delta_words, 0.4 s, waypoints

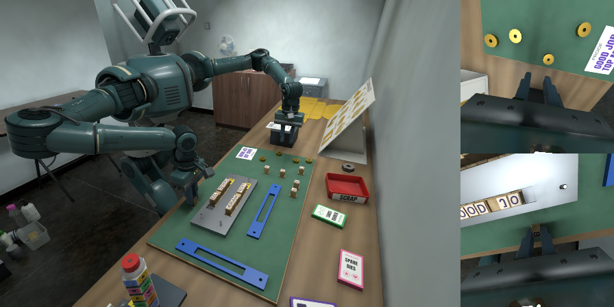R -131 470 528, 0 100 0, -43 0 -90, 16. L 231 433 845, 0 100 0, -90 0 43, 26. Base. Camera 511, -1 51 86, 100 2 0

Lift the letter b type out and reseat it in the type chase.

R down 2 open 15 B500500500
